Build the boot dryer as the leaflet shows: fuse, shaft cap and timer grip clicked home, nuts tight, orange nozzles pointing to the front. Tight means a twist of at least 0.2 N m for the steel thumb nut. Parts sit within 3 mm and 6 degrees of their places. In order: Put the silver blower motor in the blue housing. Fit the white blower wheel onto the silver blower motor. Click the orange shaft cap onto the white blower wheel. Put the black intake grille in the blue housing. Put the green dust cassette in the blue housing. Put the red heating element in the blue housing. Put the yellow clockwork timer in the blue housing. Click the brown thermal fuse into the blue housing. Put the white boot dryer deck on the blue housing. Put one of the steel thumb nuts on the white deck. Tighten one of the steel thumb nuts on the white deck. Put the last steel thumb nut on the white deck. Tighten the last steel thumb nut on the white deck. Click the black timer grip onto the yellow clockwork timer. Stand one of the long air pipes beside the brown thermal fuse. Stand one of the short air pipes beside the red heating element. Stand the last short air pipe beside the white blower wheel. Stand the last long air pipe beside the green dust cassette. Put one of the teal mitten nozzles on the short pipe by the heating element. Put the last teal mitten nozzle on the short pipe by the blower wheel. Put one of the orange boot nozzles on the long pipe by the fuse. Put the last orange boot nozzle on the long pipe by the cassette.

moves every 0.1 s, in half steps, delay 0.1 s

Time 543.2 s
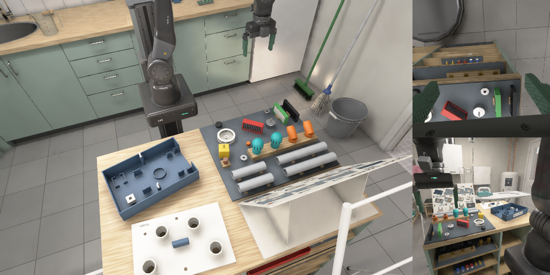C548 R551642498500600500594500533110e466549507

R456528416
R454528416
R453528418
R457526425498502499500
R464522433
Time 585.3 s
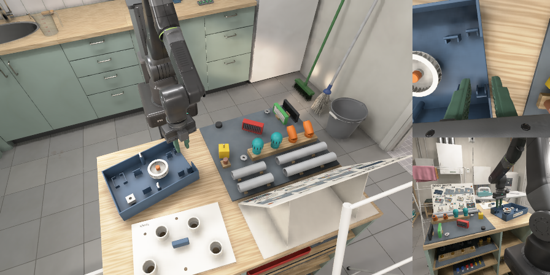C548 R475678401500600500587500549026e462555466

R594502553501504498500
R594502553501504498500
R593500555502506499500
R595500556
R596500554501504498500
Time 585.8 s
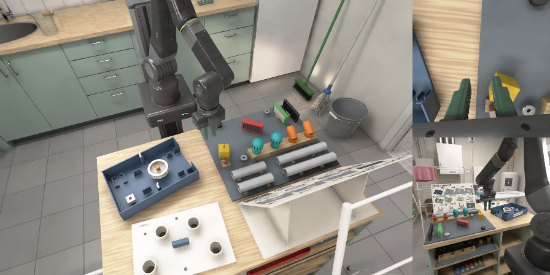C548 R501679415499600500589501545026e471554474

R594500553501504498500
R594502553501506498500
R594502553
R596500554501504498500
R594500553501504498500
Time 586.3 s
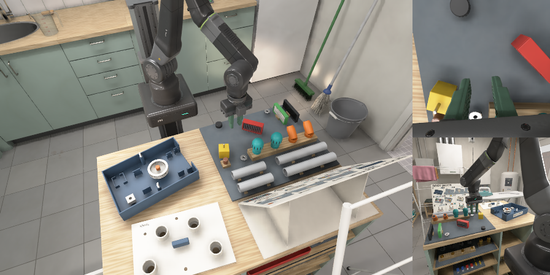C548 R526679430500600500591500542026e481556479

R594500553500504500500
R594500553501504498500
R594502553501506498500
R592500553
R594500553501504498500
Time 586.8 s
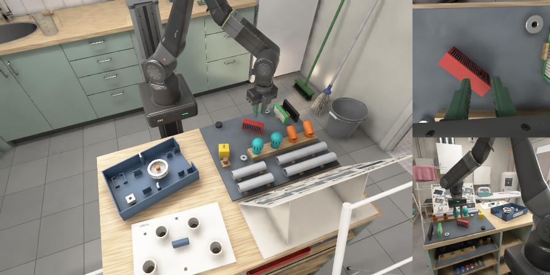C548 R552679444500600500593501538026e494561485

R592500553501504498500
R592500553502504499500
R592502553501504498500
R584510549500504500500
R571518543500504500500
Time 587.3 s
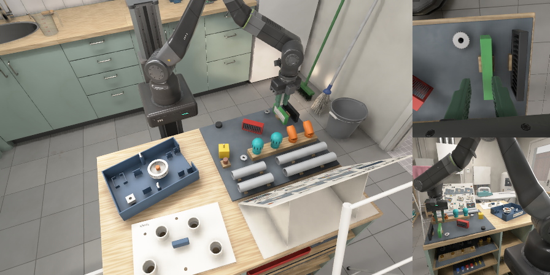C548 R577680458500600500594500534026e508569490

R548526529
R523528514501502498500
R507518506
R499506502
hold
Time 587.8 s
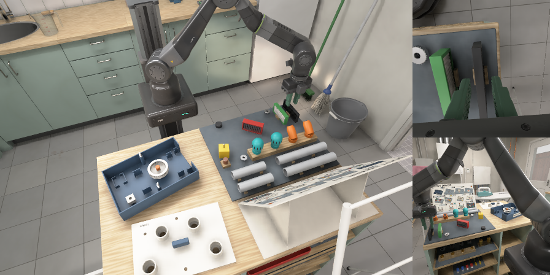C548 R589686465499600500595501532026e517576493

hold
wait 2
R496498499
R497498497
hold
hold
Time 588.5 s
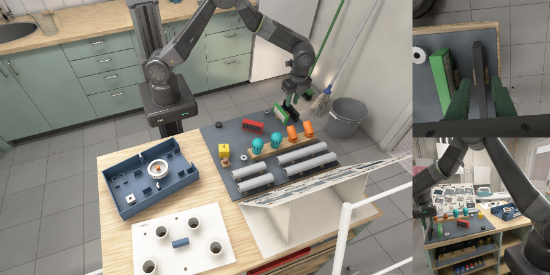C548 R589686465500600500595500532026e517576493

hold
R498500501
R498504501
R498508501
R496510501
R496508501
R498508501
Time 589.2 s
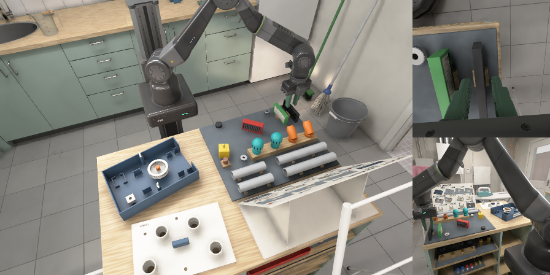C548 R589688465500600500595500532026e517576493

R498508499
R498508499
R498508499
R498510501
R498510501
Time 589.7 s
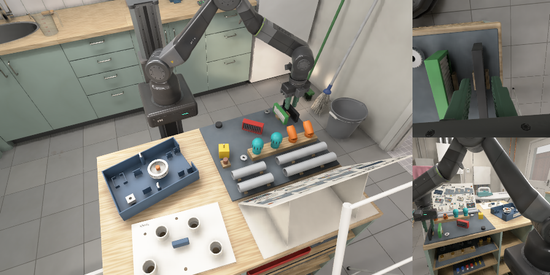C548 R589690465500600500595500532026e518577493

R498508501
R498504499
hold
R498498499500502500474
R498498501
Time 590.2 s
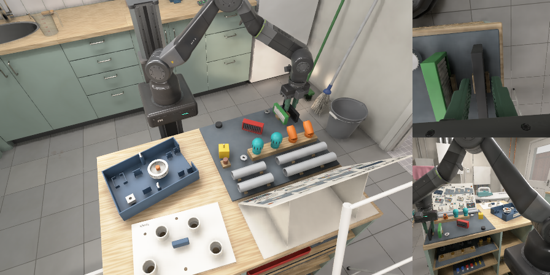C548 R589693465500600500595500532026e519578492

hold
hold
hold
hold
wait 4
R498468499
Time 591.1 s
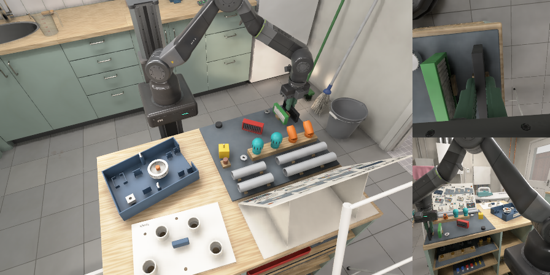C548 R589693465500600500595500531011e519578492

R496440499
R481426493501498498500
R461432482
R436444467500496500500
R416458458499494502500
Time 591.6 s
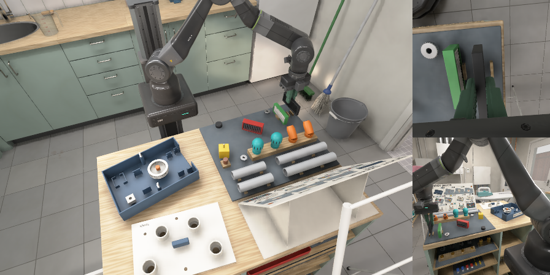C548 R585679463501600500595499532011e511571492

R405472453
R401484450500496500500
R401492450500494500500
R401494450499494502500
R401494450499494502500
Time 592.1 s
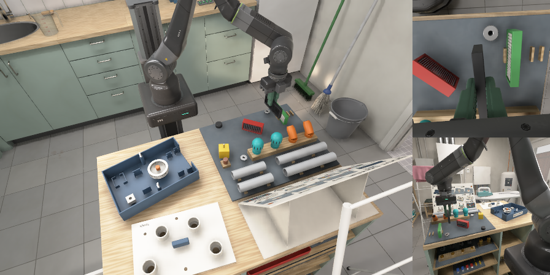C548 R561673450501600500593499536011e494561488

R401494450500494500500
R401494450498494499500
R401494450498494501500
R401494450499494502500
R401494450
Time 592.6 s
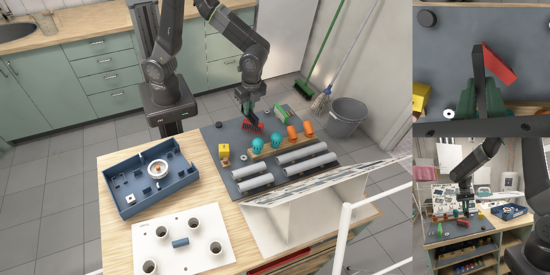C548 R535671436501600500591500542011e480555485

R401494450500496500500
R401494450499494502500
R401494450498494501500
R401496450498494501500
R401496450499494502500
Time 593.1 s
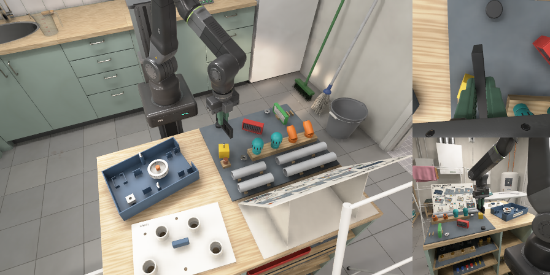C548 R509670423501600500589499546011e468552481

R402496448499494502500
R402498448
R403500450499496502500
R409506454499494502500
R420514459
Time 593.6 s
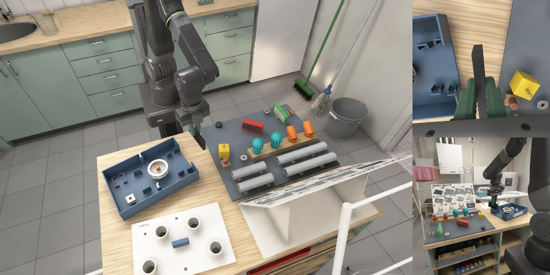C548 R482670409500600500586499550011e460551476

R444522469500496500500
R468524481
R486516492
R496504499498500501500
hold
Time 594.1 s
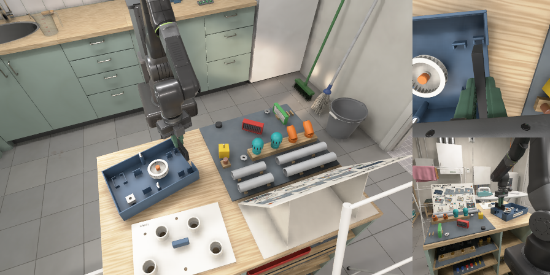C548 R469675402500600501585499553011e458553469

hold
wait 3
R501500502
hold
hold
hold
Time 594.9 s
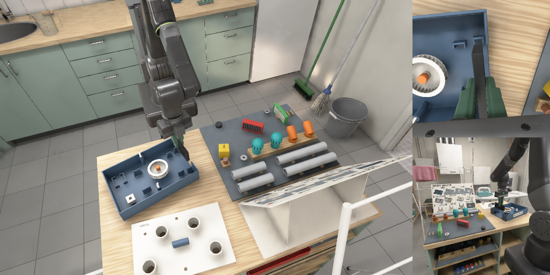C548 R469675402500600500585500553011e458553469

R499528504
R497552503
R498548501
R499530502
R499520502
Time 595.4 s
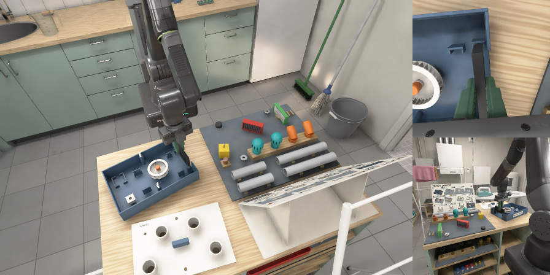C548 R469684402500600500585500553011e461556464

R499518502
R499510502
hold
hold
R499514504
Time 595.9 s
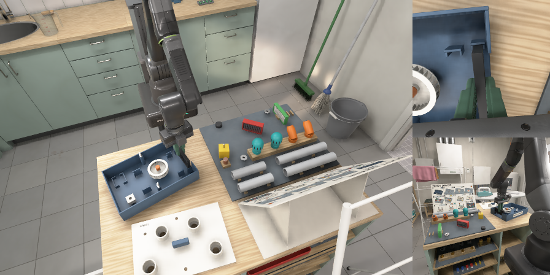C548 R469687402500600500585500553011e462557461

R499528502
R499528502
R499518504
R499508504
hold
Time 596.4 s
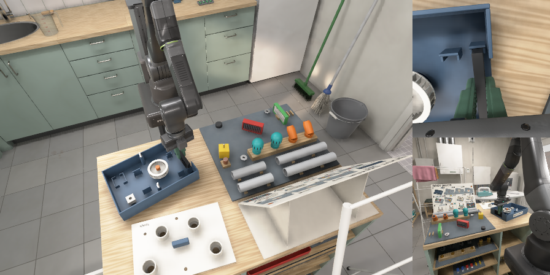C548 R469692402500600500585500553011e463559458

hold
R499502504500500500511
R499500504
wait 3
R500498500
hold
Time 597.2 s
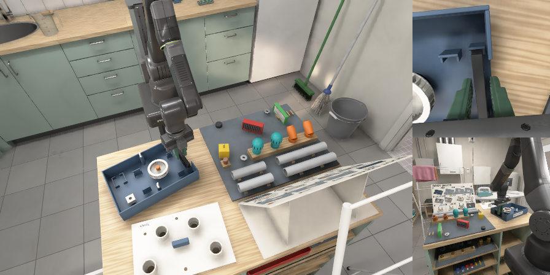C548 R469692402500600500585500553022e463559458

hold
hold
R499466502
R503434505
R528428520500502500500
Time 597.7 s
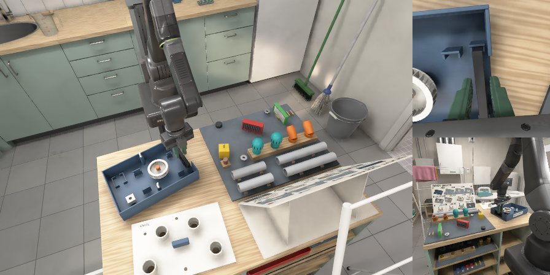C548 R469688402500600500585500553022e463558459

R555444533500504500508
R578468541500506500500
R589488548500506500500
R594500551501506498500
R594502551501506498500
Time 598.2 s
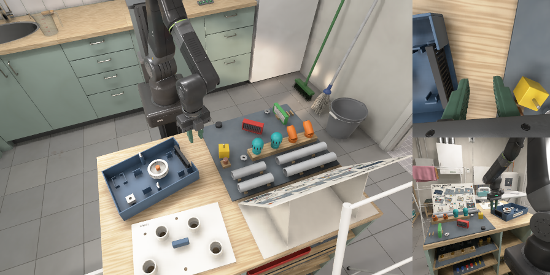C548 R487678412499600500587501549030e464553473

R592502551
R592502551501504498500
R592502553501506498500
R594502551502506499500
R594502551502506499500
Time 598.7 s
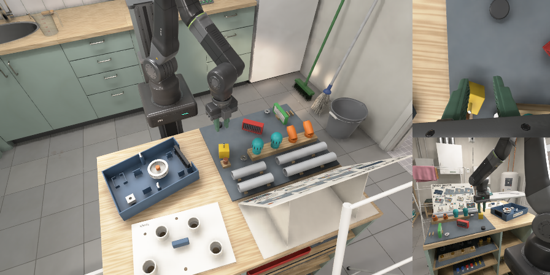C548 R512678426500600500589501545030e473554479

R592502551501506498500
R592502551501506498500
R592502551501506498500
R592502551500506500500
R592502551500506500500
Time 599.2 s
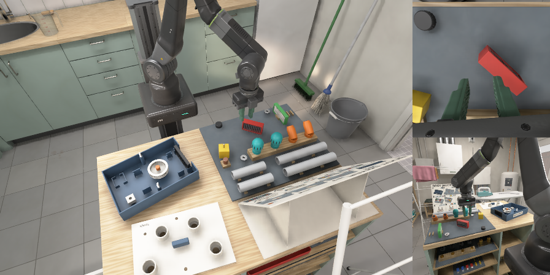C548 R538679439500600500592500540030e485557483

R592502551501506498500
R590502550501506498500
R590502550501506498500
R589502548
R582510544501504498500
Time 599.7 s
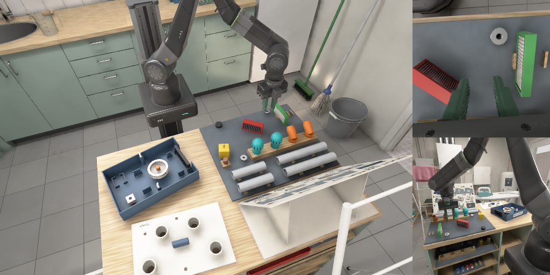C548 R563680453499600499594501535030e498563488

R570520539502504499500
R547528527501504498500
R521528514
R505518505
hold
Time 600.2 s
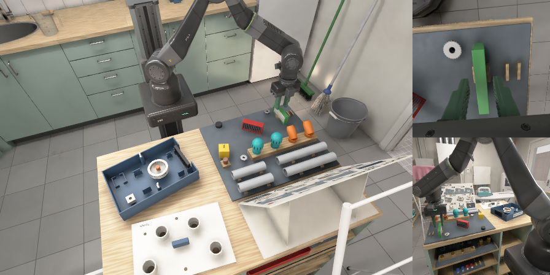C548 R577686460500600500595500532030e509570491

hold
R498498499
hold
hold
hold
R496498499
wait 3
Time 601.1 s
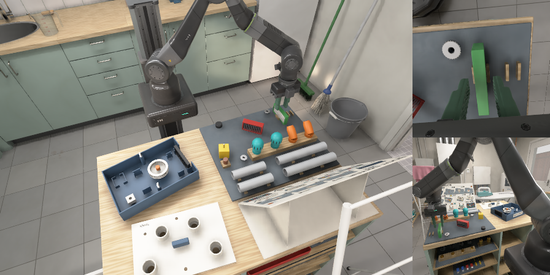C548 R576686460500600500595500532030e510570491

R498500501
R498504499
R498508499
R498510499
R496508499
R496508499
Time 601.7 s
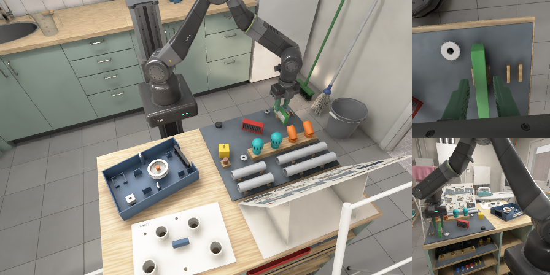C548 R576688460500600500595500532030e511571490

R498508501
R498508501
R498508501
R498508499
R498508499
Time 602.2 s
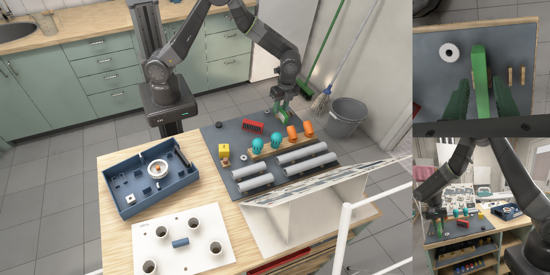C548 R576691460500600500595500532030e512572490

R498508499
R498506501
hold
R498500501
R498500499500502500470
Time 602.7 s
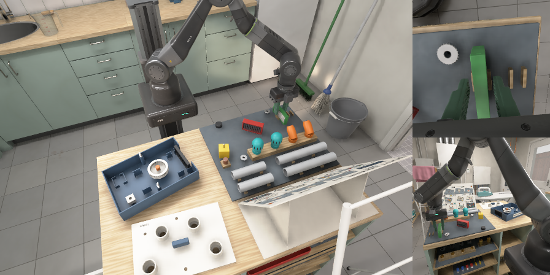C548 R576692460500600500595500532030e513573490

hold
hold
hold
R498498501
hold
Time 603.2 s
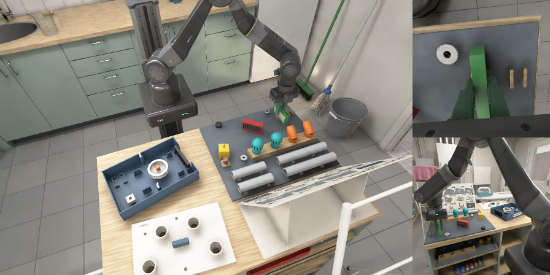C548 R576693460500600500595500531015e513573490

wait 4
R498468499
R494438498
R480424491500498500500
R460430479
R433444464500496500500
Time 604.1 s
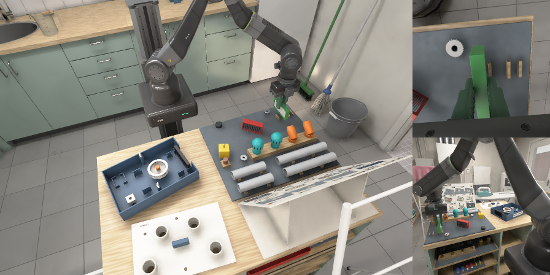C548 R575683459500600500595500532015e507568490

R411460454500494500500
R400474447500494500500
R399484445499494502500
R399490445499494502500
R399494445499494502500
